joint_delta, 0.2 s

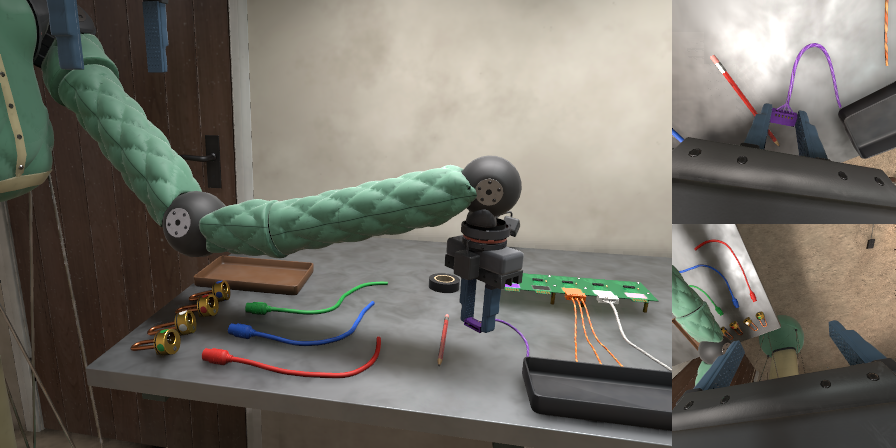R joints 92 50 -75 124 -80 103 -105, 618 -175 423, 0 0 -100, 0 -100 0, 110. L joints 47 -13 11 62 -18 -106 49, 979 139 53, 0 1 -100, 79 -61 0, 32. Torso joints 769. Camera 1017 -617 401, -33 91 -26, 94 34 1

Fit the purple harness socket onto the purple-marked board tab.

L509521475492535487369468
